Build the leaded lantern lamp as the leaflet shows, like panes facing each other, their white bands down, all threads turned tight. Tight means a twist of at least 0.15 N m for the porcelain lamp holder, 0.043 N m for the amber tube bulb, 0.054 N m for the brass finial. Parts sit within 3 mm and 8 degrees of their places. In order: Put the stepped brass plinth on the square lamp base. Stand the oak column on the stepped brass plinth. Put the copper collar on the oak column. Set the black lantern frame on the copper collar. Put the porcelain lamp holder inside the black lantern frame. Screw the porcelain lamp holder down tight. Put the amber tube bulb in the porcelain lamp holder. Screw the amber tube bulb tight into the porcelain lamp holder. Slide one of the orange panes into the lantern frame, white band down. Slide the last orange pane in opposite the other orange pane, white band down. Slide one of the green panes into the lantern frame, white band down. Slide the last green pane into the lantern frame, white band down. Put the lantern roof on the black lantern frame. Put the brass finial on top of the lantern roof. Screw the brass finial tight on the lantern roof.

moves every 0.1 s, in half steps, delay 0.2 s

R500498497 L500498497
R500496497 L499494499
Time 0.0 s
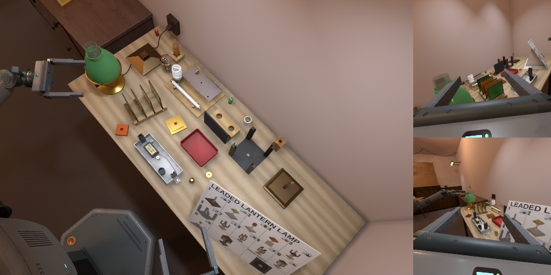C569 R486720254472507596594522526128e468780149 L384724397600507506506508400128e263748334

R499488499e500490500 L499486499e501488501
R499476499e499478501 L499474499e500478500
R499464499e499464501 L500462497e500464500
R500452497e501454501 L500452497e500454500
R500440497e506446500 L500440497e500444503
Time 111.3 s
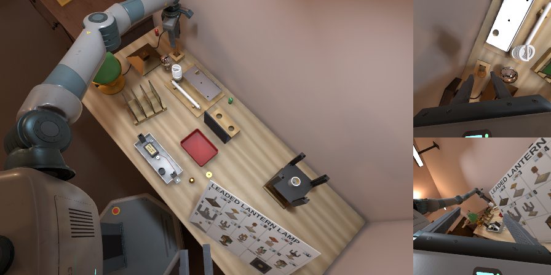C569 R497724244491496600550586508128e424742151 L468759473500600499475499403050e420670406

L497546497
L499532497
L499518497
hold
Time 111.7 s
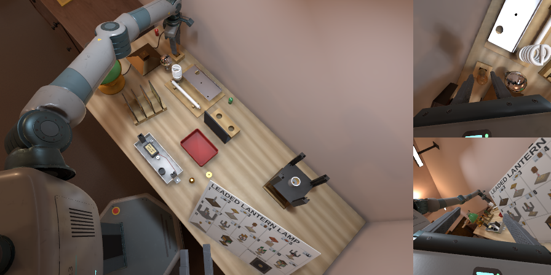C569 R498724244491496600550586508128e424742151 L468770473500600500477499403050e427676403

hold
L497498495500500500479
L497496495
hold
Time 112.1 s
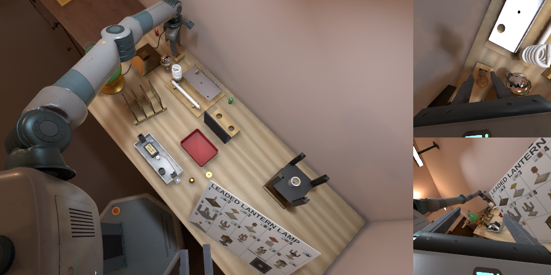C569 R498724244491496600550586508128e423742151 L468773473500600500477500403050e430678402

hold
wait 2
L499470497
L499442497
L496414499
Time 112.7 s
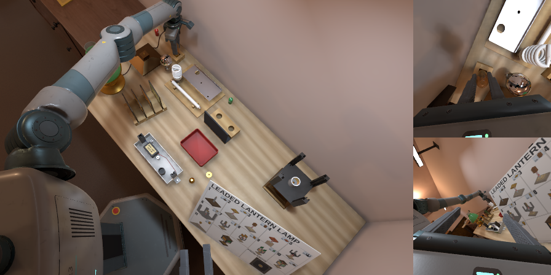C569 R498724244491496600550586508128e423742151 L468772473500600500477500403031e430678402

L497398497
L498382493501498498500
L502376486501496498500
L512388468500488500500
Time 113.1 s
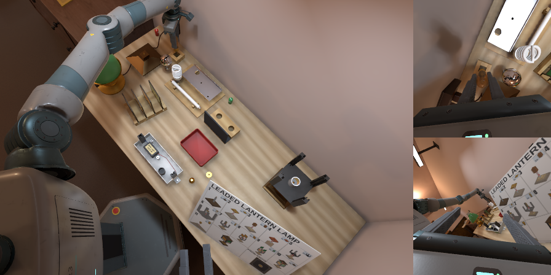C569 R497724244491496600551586508128e423742151 L468759473500600500477500403031e421672405

L523412444498480499500
L539438416498470499500
L551456396498464499500
L561468383500460500500
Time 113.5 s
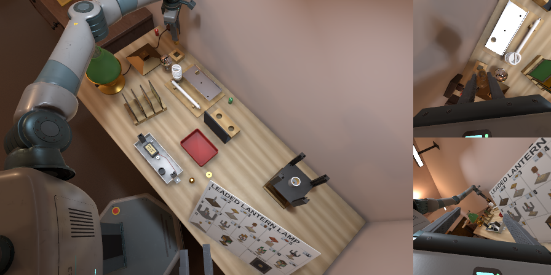C569 R497724244491496600550586508128e424742151 L471742467500600500484500401031e411662408

L569476379498460499500
L573482380498462499500
L576484381498462499500
L576486381498462499500
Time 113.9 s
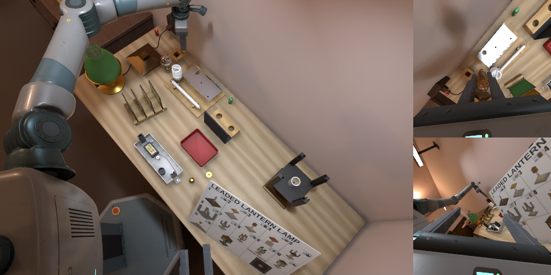C569 R498724244491496600550586508128e424742152 L481736448500600501507501400031e406658409

L578488382498462499500
L578488384500462500500
L580488384500464500500
L580490384500464500500
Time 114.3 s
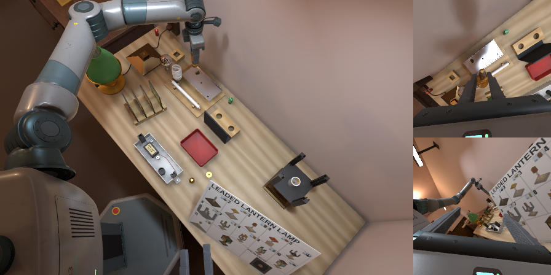C569 R498724244491496600550586508128e424742152 L495735429500600500529500404031e411661408

L579488386498464499500
L580488384498462499500
L580488384500462500500
L580488384501464498500
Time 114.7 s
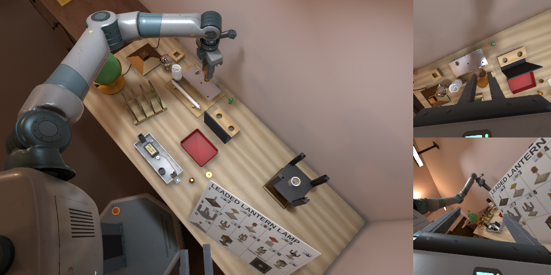C569 R498724244491496600550586508128e424742152 L508733410500600500548500413031e422668406

L580488384501464498500
L579488386500464500500
L578488384498464499500
L578488384500464500500e598516453
